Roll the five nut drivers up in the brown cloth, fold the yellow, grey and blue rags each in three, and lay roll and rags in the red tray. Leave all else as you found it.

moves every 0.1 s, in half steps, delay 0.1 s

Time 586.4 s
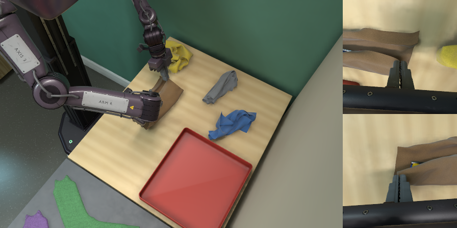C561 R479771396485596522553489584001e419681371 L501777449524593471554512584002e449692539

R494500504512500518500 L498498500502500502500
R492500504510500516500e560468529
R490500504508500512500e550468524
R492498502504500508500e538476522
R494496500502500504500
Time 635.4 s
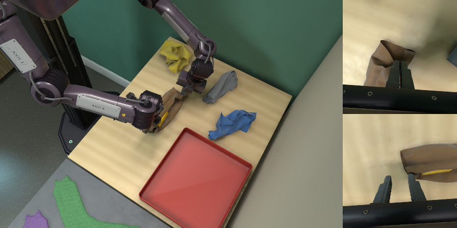C561 R483770385491599506554500584030e414689379 L519777431474596512592528474002e485685480

L494494504508478500500
L494492506510476500500
L494492506510474500500
L494494506510472498500
L494494508510472498500
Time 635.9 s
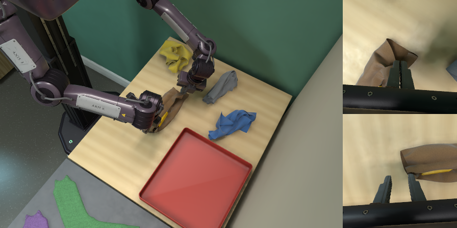C561 R483770385491599506554500584030e414689379 L519776432471595514595529495002e484685479

L496494506510472500500
L496492506512472500500
L496494504512472500500
L496496504510472500500
L496496506510472498500
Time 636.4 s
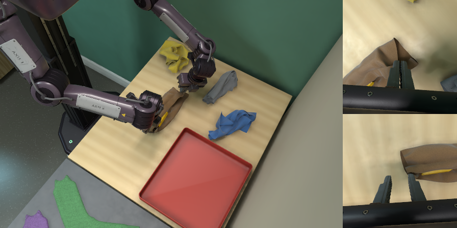C561 R483770385491599506554500584030e414689379 L518775433468593516593528524002e482686479

L496496506510472498500
L496496504512474500500
L496496504512478500500
L498498504512478500500
L498498504514478500500
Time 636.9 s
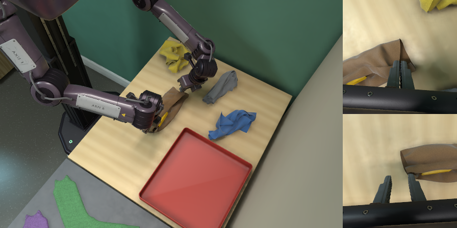C561 R483770385491599505554500584030e414689379 L518775434464592517584524549002e481686478

L498496504514478500500
L498496504512478500500
L498498506512478500500
L498496504512478500500
L496496504514476500500
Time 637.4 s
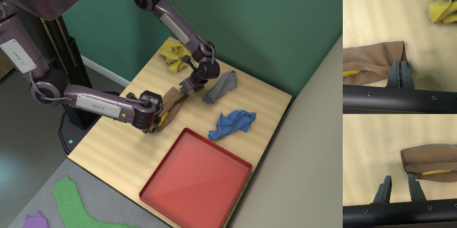C561 R483770385491599506554500584030e414689379 L518775434459589520571517568002e483684475

L496498506514478500500
L498498506512478500500
L498496504512478500500
L498496504512478500500
L496496504512480498500
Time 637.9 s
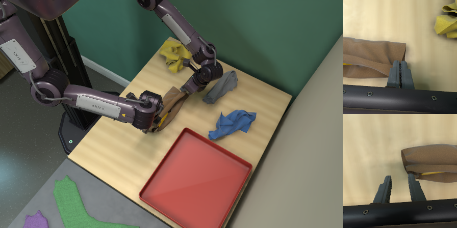C561 R483770385491599506554500584030e414689379 L518775435454586522554508584002e486681473

L496496504508486498500
L496496504506492500500e508484488
L496496504504494500500
hold
hold
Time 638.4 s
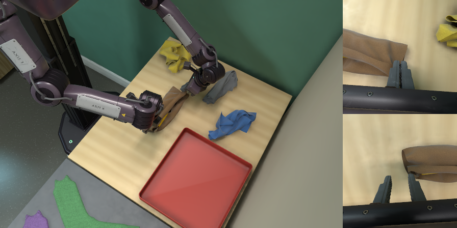C561 R483770385491599505554500584030e414689379 L519775435451584523544501590002e488678471

hold
hold
L494492504
L492490506
L490488508498500502500
L490486508
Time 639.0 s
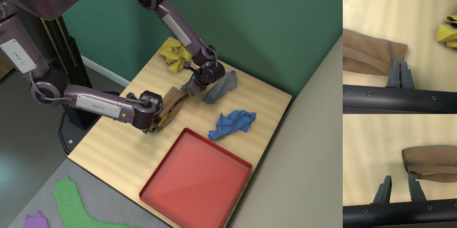C561 R483770385491599506554500584030e414689379 L518775435452585523544501590002e486680472

L490486508
L490486508
L490484508
L488486510
L488488510
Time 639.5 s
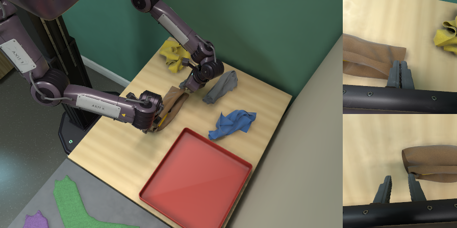C561 R483770385491599506554500584030e414689379 L517772437451585522544502590002e480686475

L490488510502502502500
L490488508
L490490508502500502500
L488490508
L488488508500500502500
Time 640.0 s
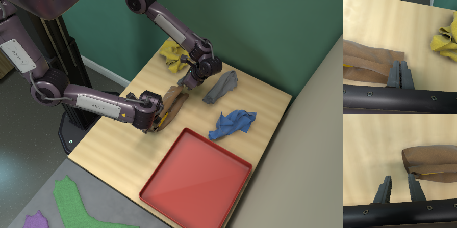C561 R483770385491599506554500584030e414689379 L515769439450584523544501590002e476689476

L488490508500500502500
L490492508502500502500
L492494506e510494498
L494496506
hold
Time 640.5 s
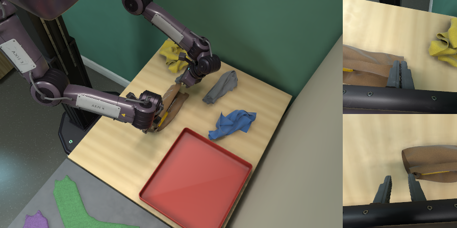C561 R483770385491599506554500584030e414688379 L512767440449583524544501590002e473690476

hold
hold
R498498502500500500503 L500498498
R498498502502500502507 L502500496
R498498504502500504500 L504504496
R500498508502500504511 L506506496498500498500
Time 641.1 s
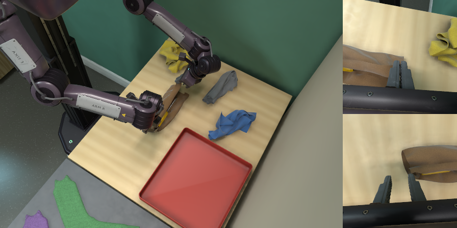C561 R483770385490599506554500584030e414688379 L513768440449583524544501590002e474689476

R500498510504502504500 L506506494
R500496510504502504504 L506506494498498498500
R498498510502500504500 L506506494498498496500
R498498510502500506504 L504506494
R498498510504500506500 L504506494
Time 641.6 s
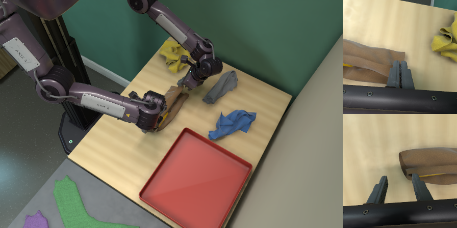C561 R483770387486599509554500584045e418687380 L515770438450584522544502590002e478687476

R500498510504500504510 L506506496500500498500
R500500512504500506500 L506506496
R500498514504500508509 L504506496
R500498514504500506500 L502506498
R498498516504500506508 L502506498
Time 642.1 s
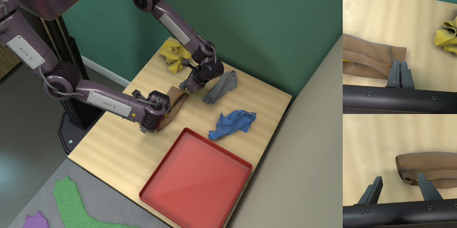C561 R484770389480597512554500584069e424684382 L517773436451584522544501590002e483683474

R498498514504500506500 L502506498
R498498514504500506503 L500504498
R498498512504500504500 L498502500
R498498508502500502500 L496500502e504490492
R496498506502500502500
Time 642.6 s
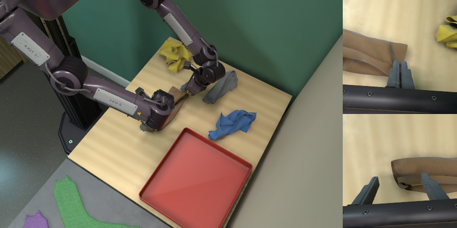C561 R484770393475595516554500584080e429681384 L518775435451584522544501590002e488677471

hold
hold
R498498500
hold
hold
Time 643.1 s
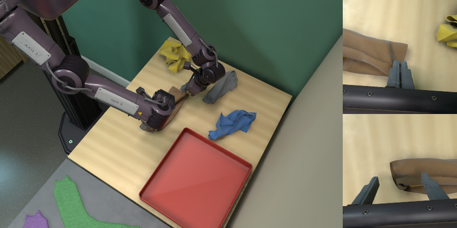C561 R484770394474595517554500584080e430681385 L519776435451584522544501590002e488678471

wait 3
R494496502
hold
hold
R498498504
R500498506498500500504
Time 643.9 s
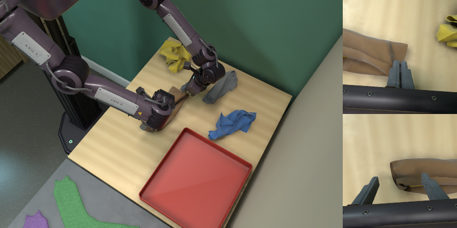C561 R484770394474595517554500584080e430681385 L519775435451584522544501590002e488678471

R502498510
R502498514500500500508
R504498518
R504498518500498500509
R504500516
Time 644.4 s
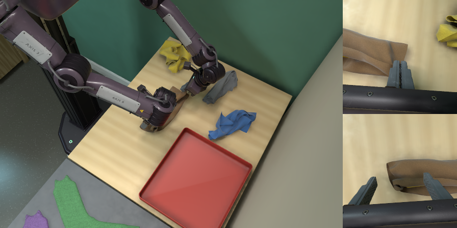C561 R485770396474595517554500584088e431680386 L519775435451584522544501590002e488678471

R504500516500500500503
R504498516
R504498514
R502498512
R500498508
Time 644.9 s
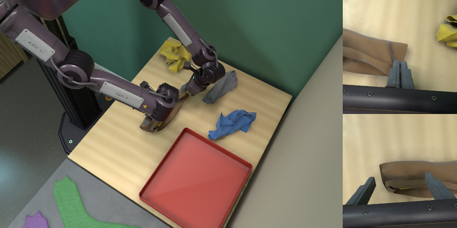C561 R487771400473595516554501584093e433679389 L519776435451584522544501590002e488678471

R498498504
hold
R496498502
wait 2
R496502502
R496506502
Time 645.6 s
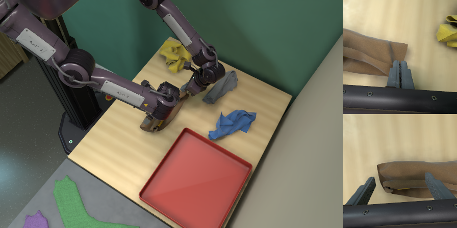C561 R488771402474595516554500584093e434679389 L519776435451584522544501590002e488678471

R494512500
R496516500
R496518500500500498500
R496518502
R494518500
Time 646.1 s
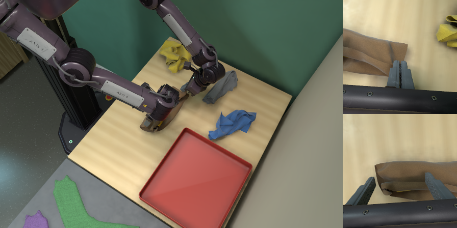C561 R487776402474595516554500584093e434679390 L519776435451584522544501590002e488678471

R496516500
R498512500
R496510502
R496506502
hold
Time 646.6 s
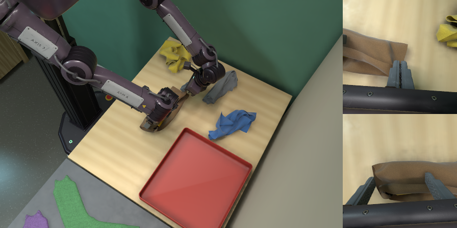C561 R487780402474595516554500584093e435678391 L519776435451584522544501590002e488678471

R498498500
R500498498
R502498496
R506496494
R508496492e514488504
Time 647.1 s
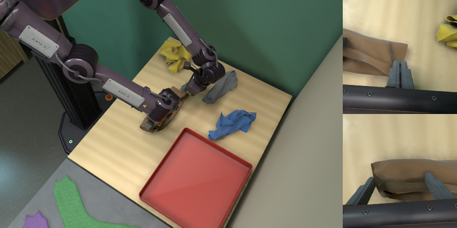C561 R488781401474595516554500584093e437677392 L519776435451584522544501590002e488678471

R508496492e512490504
R508496494e512488504
R508496492e512486504
R506498494e508490504
R506496494e506494504
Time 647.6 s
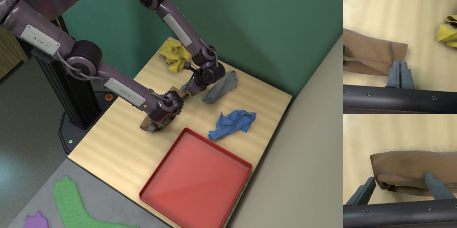C561 R492781399474595516554500584093e440674393 L519775435451584522544501590002e488678471

R506496496498498498500e500500502
R504496494498500496500e494506500
R502496496498500496500e492508500
R502498496498500496500e492510500
R502498496498500496500e492510500
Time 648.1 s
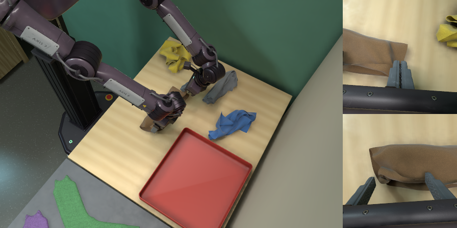C561 R495781397476596515553500585093e439676393 L519775435451584522544501590002e488678471

R502498496496500496500e492506502
R502496496496500496500e492506502
R500496496498500496500
R498498498
R498498500498500498500
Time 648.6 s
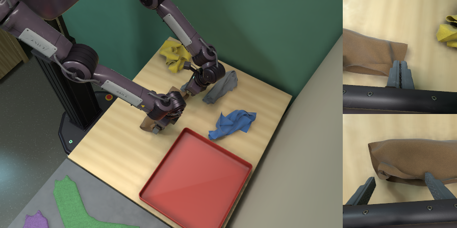C561 R496781396479597513553500585093e436679394 L519776435451584522544501590002e488678471

hold
R494496500500500498500
hold
hold
hold
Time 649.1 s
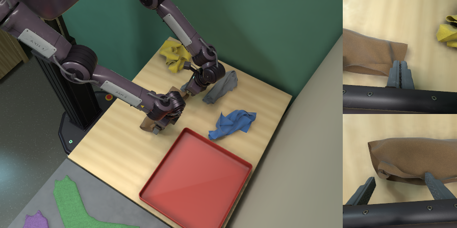C561 R497781396480597513553500585093e435680393 L519776435451584522544501590002e488678471

hold
R496498500
hold
R496500498
R494500496
R494500496500502500500
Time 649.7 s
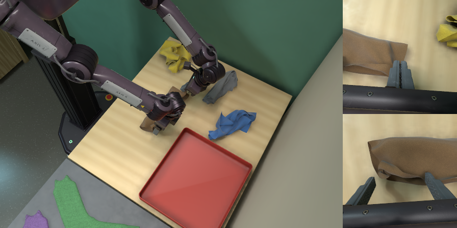C561 R497782395480597513553500585093e435679393 L519776435451584522544501590002e488678471

R492500494
R492500496
R492500494500500500497
R492498494
R490496494500500500494
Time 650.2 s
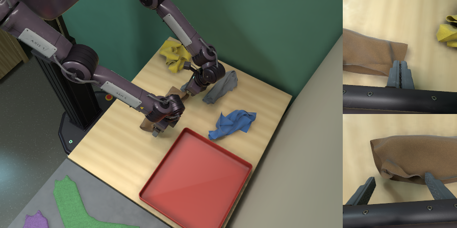C561 R496783393480597513554500584093e436679393 L519776435451584522544501590002e488678471

R488496494
R490496494500500500497
R490496494
R490496494500500500497
R490496492
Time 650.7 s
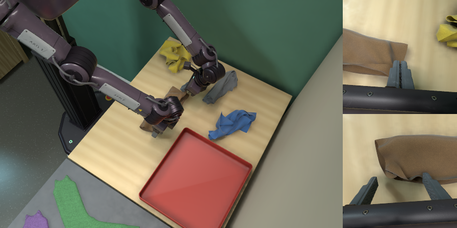C561 R495783392480597513554500584081e434679392 L519776435451584522544501590002e488678471

R490496492500500500496
R488498494
R488498494500500500497
R488496492
R488496492500500500497
